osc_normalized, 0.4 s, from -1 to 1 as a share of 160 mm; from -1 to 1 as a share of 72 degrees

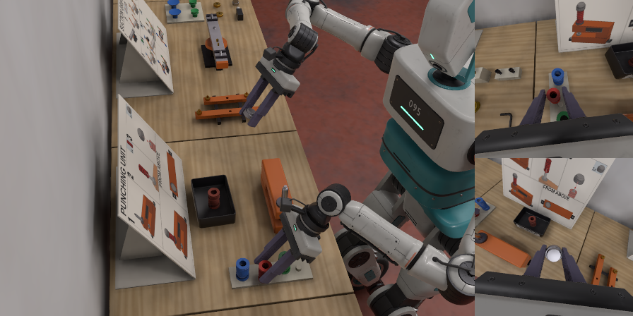R 495 -232 182, 55 1 -84, 12 -99 6, 39. L 609 155 45, 56 -8 -82, -15 -99 0, 43. Base. Camera 958 847 1146, -27 -67 -69, -93 36 1

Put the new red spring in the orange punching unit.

[0.000, 0.000, 0.000, 0.000, 0.000, 0.000, 0.55, 0.002, -0.003, -0.030, 0.000, 0.000, 0.000, 0.68, 0.000, 0.000, 0.000]
